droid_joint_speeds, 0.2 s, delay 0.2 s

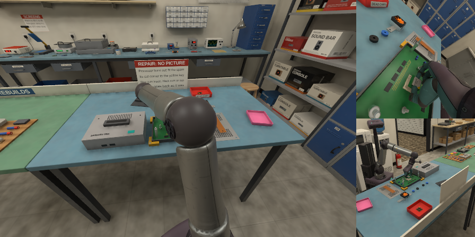R joints -5 23 0 80 -34 91 114, 520 -72 892, 0 0 -100, -27 -96 0, 12, tips 17 29 106, 17 66 107, 6 45 62, -10 42 56, -22 42 51. Torso joints 442. Base. Head -24 37. Camera 21 119 1341, 73 -32 -60, -41 -91 0

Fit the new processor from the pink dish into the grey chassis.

[0.01, 0.00, -0.01, 0.01, 0.00, -0.02, -0.01, 1.00, 0.000, 0.000, 0.000, 0.000, 0.000, 0.000, 0.000, 0.000, 0.000, 0.000, 0.000, 0.000, 0.000, 0.000, 0.000, 0.000, 0.000, 0.000, 0.00, 0.00, 0.00]
